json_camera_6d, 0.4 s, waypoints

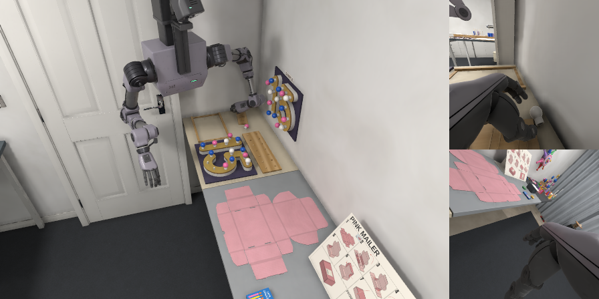R -366 141 1609, -8 81 58, 56 52 -65, 96, tips 15 -12 123, 26 105 124, 5 106 125, -16 106 122, -40 102 103. L 92 -300 2317, -20 20 96, 97 -12 23, 54, tips 15 -12 124, 24 -81 125, 5 -81 125, -11 -40 66, -27 -37 59. Base. Camera 2082, -2 -78 -63
{"right": {"position": [-0.366, 0.141, 1.609], "rotation": [0.828, -0.271, 0.491, 0.556, 0.519, -0.649], "gripper": 0.096, "thumb": [0.015, -0.012, 0.123], "index": [0.026, 0.105, 0.124], "middle": [0.005, 0.106, 0.125], "ring": [-0.016, 0.106, 0.122], "little": [-0.040, 0.102, 0.103]}, "left": {"position": [0.092, -0.300, 2.317], "rotation": [-0.157, -0.972, 0.173, 0.966, -0.115, 0.231], "gripper": 0.054, "thumb": [0.015, -0.012, 0.124], "index": [0.024, -0.081, 0.125], "middle": [0.005, -0.081, 0.125], "ring": [-0.011, -0.040, 0.066], "little": [-0.027, -0.037, 0.059]}, "base": [0.000, 0.000, 0.000]}

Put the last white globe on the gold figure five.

{"right": {"position": [-0.366, 0.140, 1.609], "rotation": [0.828, -0.271, 0.491, 0.556, 0.519, -0.649], "gripper": 0.096, "thumb": [0.015, -0.012, 0.123], "index": [0.026, 0.105, 0.124], "middle": [0.005, 0.106, 0.125], "ring": [-0.016, 0.106, 0.122], "little": [-0.040, 0.102, 0.103]}, "left": {"position": [0.083, -0.296, 2.342], "rotation": [-0.150, -0.970, 0.189, 0.971, -0.108, 0.212], "gripper": 0.054, "thumb": [0.015, -0.012, 0.124], "index": [0.024, -0.081, 0.125], "middle": [0.005, -0.081, 0.125], "ring": [-0.012, -0.040, 0.065], "little": [-0.027, -0.037, 0.060]}, "base": [0.000, 0.000, 0.000]}
